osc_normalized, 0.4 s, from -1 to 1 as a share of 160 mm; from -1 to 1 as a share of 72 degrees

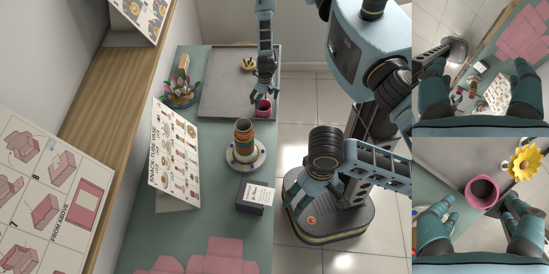R 289 -257 111, 3 -1 -100, -94 -34 -3, 84, tips 18 -50 131, 19 51 131, -19 51 131, -19 -51 131. L 368 428 544, 0 0 -100, 96 28 0, 112, tips 19 66 131, 19 -66 131, -19 -66 131, -19 66 131. Base. Camera 589 760 1362, 0 -58 -81, -97 20 -14

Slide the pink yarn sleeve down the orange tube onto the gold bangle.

[-0.003, -0.015, -0.042, 0.003, 0.006, -0.004, -0.51, 0.000, 0.000, 0.000, 0.000, 0.000, 0.000, 0.000, 0.000, 0.000, 0.000, 0.000, 0.000, 0.002, 0.002, -0.001, 0.000, 0.000, 0.000, -1.00, 0.000, 0.000, 0.000, 0.000, 0.000, 0.000, 0.000, 0.000, 0.000, 0.000, 0.000, 0.000, 0.000, 0.000, 0.000]
